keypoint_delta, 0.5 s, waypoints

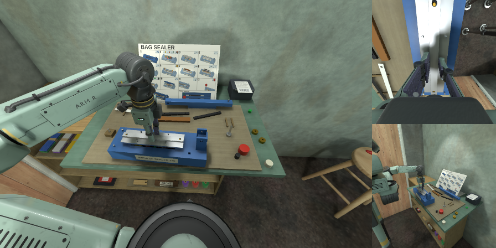R -122 408 332, 0 100 0, -11 0 -99, 19. Base. Camera 519, 0 73 69, 100 0 0

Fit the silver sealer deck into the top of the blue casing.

R499506499499500493501500508 B500500500
